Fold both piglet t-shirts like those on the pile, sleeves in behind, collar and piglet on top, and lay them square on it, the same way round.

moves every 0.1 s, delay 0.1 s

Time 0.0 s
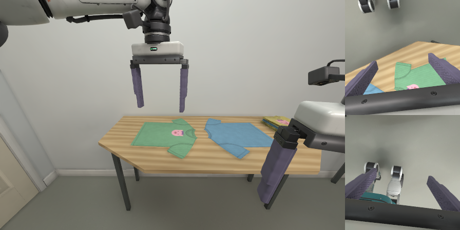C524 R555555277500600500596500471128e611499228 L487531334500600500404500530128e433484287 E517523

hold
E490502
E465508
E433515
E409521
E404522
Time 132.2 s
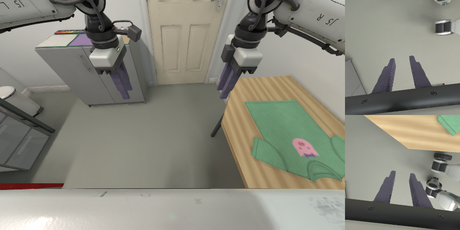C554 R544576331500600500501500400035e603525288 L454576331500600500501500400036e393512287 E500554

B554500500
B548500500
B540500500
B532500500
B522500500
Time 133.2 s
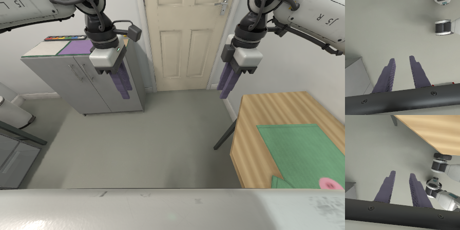C554 R544576331500600500501500400035e603525288 L454576331500600500501500400036e393512287 E500554

hold
B503500500
B512500500
B527500500
B542500500
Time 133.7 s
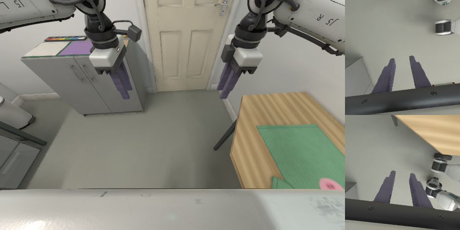C554 R544576331500600500501500400035e603525289 L454576331500600501501501400036e393512287 E500554

B551500500
B554500501
B550500501
B540500500
B526500500
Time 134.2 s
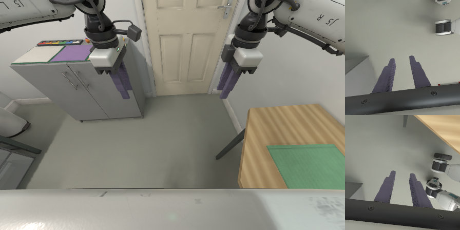C554 R544576331500600500501500400035e603525288 L454576331500600500501500400036e393512286 E500554

B510500500
B501500496
B499500490
B501500483
B503500477
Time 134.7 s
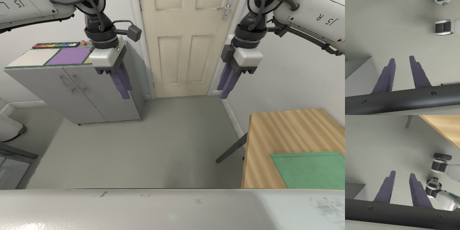C554 R544576331500600500501500400035e603525289 L454576331500600500501500400036e393512287 E500554

L501500500 B504500470
B504500464
R501500500 B505500457
B506500452
B507500446
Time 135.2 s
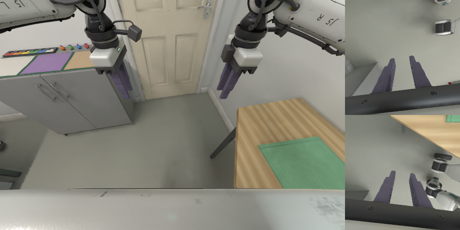C554 R544576331500600500501500400035e603525288 L454576331500600500501500400036e393512287 E500554

B507499441
R501500499 L501500500 B508499436
B508500433
B508500429
B509499425
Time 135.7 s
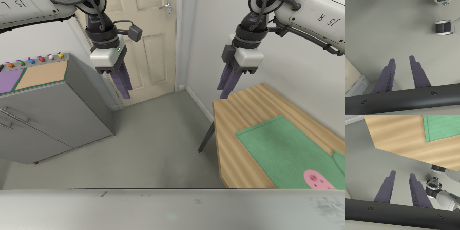C554 R544576331500600500501500400035e603525288 L454576331500600500501500400036e393512287 E500554

B509499422
L501500501 B509499420
B510499419
B510500418
B510500417
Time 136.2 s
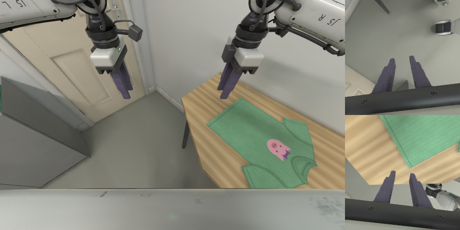C554 R544576331500600500501500400035e604525288 L454576331500600500501500400036e393512287 E500554

B509499417
B509499418
B510499419
R500500500 B510499421
B509499423
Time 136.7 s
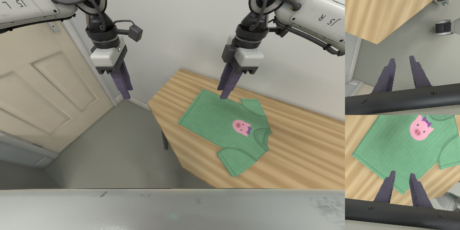C554 R544576331500600500501500400035e604525288 L454576331500600500501500400036e393512287 E500554

B508500426
B508500429
B508500433
B508499438
B507499443
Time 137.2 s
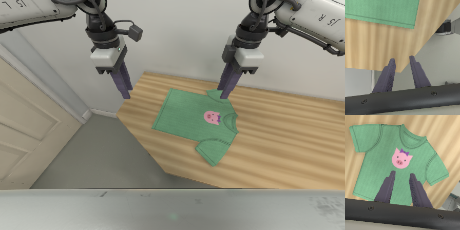C554 R544576331500600500501500400035e604525288 L454576331500600500501500400036e393512287 E500554

B506500448
R499500500 L499500499 B505500453
B505500459
B504500465
B503500471
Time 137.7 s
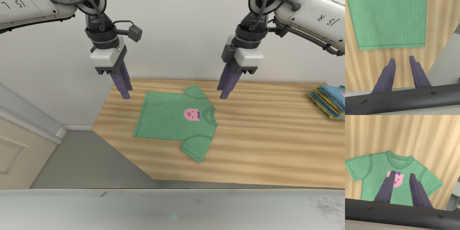C554 R544576331500600500501500400035e605525287 L454576331500600500501500400036e394512289 E500554

B503500478
L499500500 B502500485
R499500501 B501500492
hold
hold
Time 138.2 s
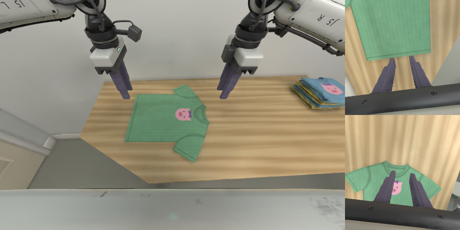C554 R544576331500600500501500400035e603525288 L454576331500600500501500400036e393512287 E500554

hold
hold
R495515513500500500497 L497515513500500500497
R489529526 L494529527
R487535530 L493535531
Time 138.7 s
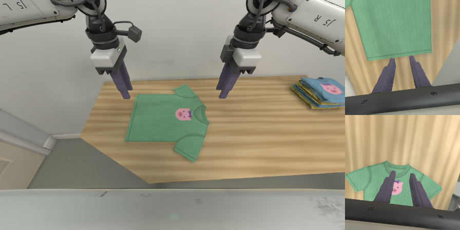C554 R543579334500600500501500400035e602526290 L453579333500600501501501400036e393514288 E500554

R489532528 L493532529
R490530525 L494529526
R491529524 L495529524
R492527522 L495528522
R492525519 L496525520
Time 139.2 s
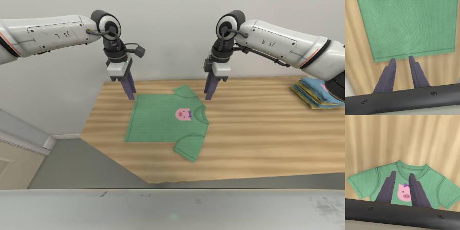C554 R537595347500600499501499400032e590534296 L450595347500600500501500400033e399523293 E500554

R494523516 L496523516
R495521513 L497521513
R497519510 L498519510
R498518507 L499518508
R499517504 L499516505
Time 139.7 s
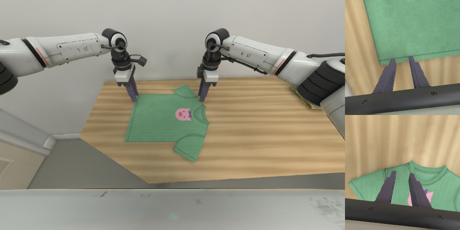C554 R534609356500600500501500400032e582539299 L448609356500600500501500400033e404530296 E500554

R500515503 L500515503
R500514502 L501514502
R500513502 L500514502
R500510502 L500511501
R500507501 L500506500
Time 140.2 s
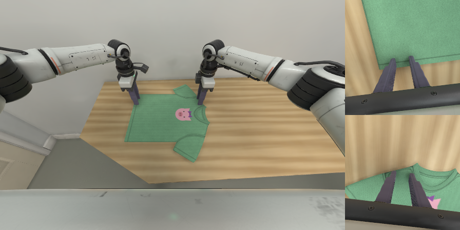C554 R534617358500600500501500400032e580543299 L448617358500600500501500400033e407534297 E500554

R500504500 L500503500
R500502500 L500503500
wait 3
R500502500500500500495 L500502500500500500495
hold
hold
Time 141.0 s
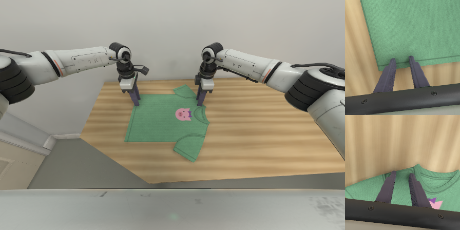C554 R534619358500600500501500400032e580544300 L448619359500600501501501400033e407535298 E500554

hold
hold
hold
R500502500500500500496 L500502500499500500496
hold
hold
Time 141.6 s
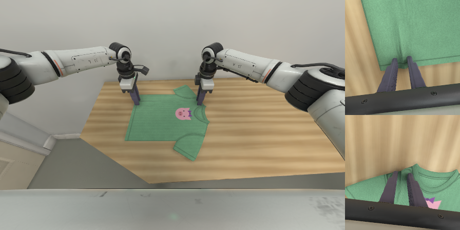C554 R534619358500600500501500400024e580544300 L448619359500600501501501400024e407535298 E500554

hold
R500502500500500500496 L500502500500500500496
hold
hold
hold
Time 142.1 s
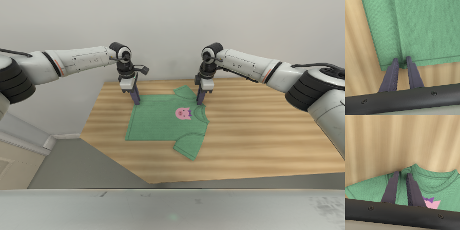C554 R533619358500600500501500400020e580544300 L448619359500600500501500400020e407535298 E500554

R501502500500500500496 L500502500500500500496
hold
hold
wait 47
R501502500499500500496 L500502500500500500495
hold
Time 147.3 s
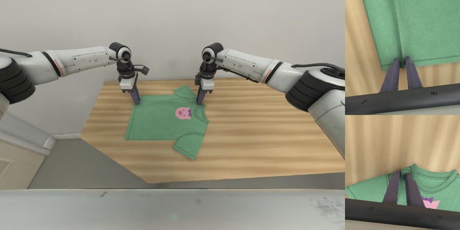C554 R533619358500600500501500400016e580544300 L448619359500600500501500400016e407535298 E500554

hold
hold
hold
hold
R500502500500500499497 L499502500500500500497
R500502500500500499505
